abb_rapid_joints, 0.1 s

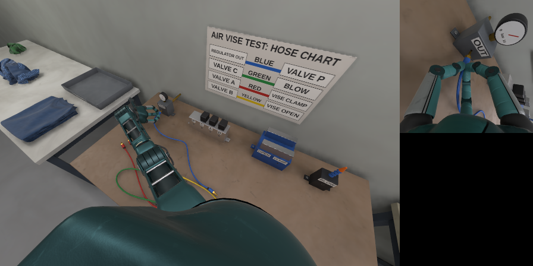R joints -67 53 45 -20 -57 124, 472 547 58, 80 -13 -59, 15 -90 40, 3, tips 0 -11 152, 5 3 151, -10 6 153. Torso joints 624. Base. Camera 94 38 651, 52 30 -80, 51 -86 0
MoveAbsJ [-67.0,52.7,45.4,-19.8,-57.3,124.0], vmax, fine, tool0;
g_MoveTo 3.0;
Set_thumb [0.0,-11.3,152.4];
Set_index [5.4,3.1,150.9];
Set_middle [-10.3,6.0,153.0];
Set_torso [624.1];
Set_base [0.0,0.0,0.0];

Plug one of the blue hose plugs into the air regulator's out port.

MoveAbsJ [-66.4,53.5,43.4,-19.6,-56.1,123.8], vmax, fine, tool0;
g_MoveTo 0.0;
Set_thumb [0.0,-7.5,150.4];
Set_index [4.7,2.6,150.0];
Set_middle [-5.4,3.0,150.5];
Set_base [-0.1,0.0,0.0];
